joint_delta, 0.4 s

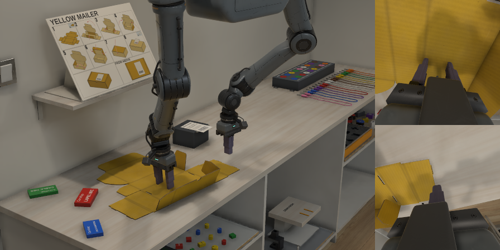R joints -5 33 -39 76 -32 -45 70, 250 -273 59, 0 0 -100, -1 -100 0, 0. L joints 0 -5 -29 49 -2 -48 -60, 288 34 16, 0 -11 -99, -100 0 0, 46. Torso joints 717. Base. Camera -1129 1363 969, 65 -67 -35, -72 -70 -1

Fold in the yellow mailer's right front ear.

R513489487454523525475500 L503497503483496515500501 B500500500
